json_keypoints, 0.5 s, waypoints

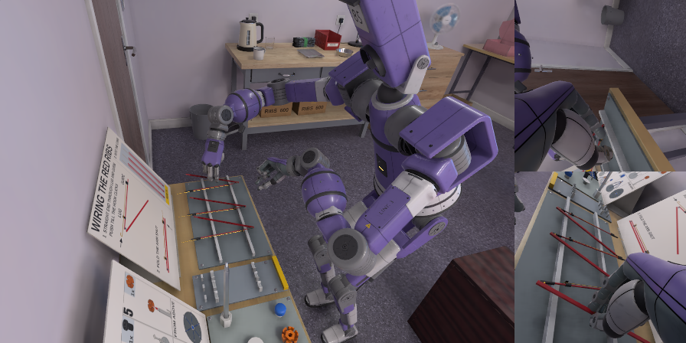R 540 -218 41, 5 0 -100, 42 91 2, 0, tips 15 38 124, 24 52 125, 6 53 125, -10 42 56. L 403 -120 67, 72 1 -69, -1 100 0, 5, tips 15 -33 124, 15 -61 126, 6 -44 74, -10 -40 66. Base. Camera 671 625 710, -26 -76 -60, -96 28 7
{"right": {"points": [534.1, -217.5, 161.2, 535.9, -227.0, 41.2, 544.4, -208.9, 41.6], "thumb": [14.9, 37.8, 123.9], "index": [23.8, 52.1, 125.5], "middle": [6.5, 53.4, 124.9], "ring": [-10.0, 42.1, 55.9]}, "left": {"points": [316.3, -120.7, 150.7, 402.7, -107.5, 67.5, 402.8, -132.2, 67.4], "thumb": [14.9, -32.7, 124.4], "index": [15.4, -61.1, 125.7], "middle": [6.4, -43.8, 74.2], "ring": [-9.8, -40.3, 65.9]}, "base": [0.0, 0.0, 0.000]}

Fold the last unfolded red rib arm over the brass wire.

{"right": {"points": [538.3, -231.0, 148.6, 536.1, -232.0, 28.2, 545.7, -214.5, 29.6], "thumb": [16.7, 49.8, 119.9], "index": [22.2, 46.5, 123.3], "middle": [5.7, 48.3, 122.4], "ring": [-9.9, 42.1, 55.8]}, "left": {"points": [316.4, -120.7, 150.6, 402.8, -107.3, 67.4, 403.0, -132.3, 67.3], "index": [15.4, -60.4, 125.7], "middle": [6.4, -43.7, 73.5], "ring": [-9.8, -40.4, 65.2]}}
